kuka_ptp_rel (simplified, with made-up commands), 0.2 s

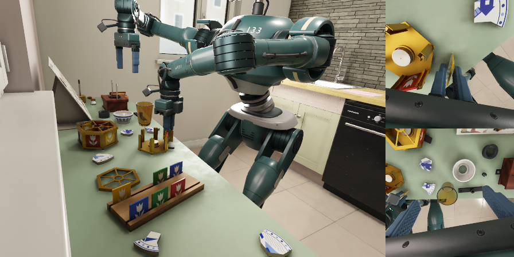R joints 126 74 -110 122 -74 97 -132, 354 -315 233, 0 0 -100, 0 -100 0, 110. L joints 87 -5 -105 97 85 -76 33, 308 -105 36, 0 1 -100, -94 -34 0, 13. Torso joints 260. Base. Camera 784 520 339, -65 -68 -34, -74 67 8

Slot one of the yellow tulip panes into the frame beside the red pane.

L: PTP_REL {A1 -0.03, A2 0.17, A3 0.03, A4 0.20, A5 -0.15, A6 0.18, A7 0.06}
L: GRIP(1.3)
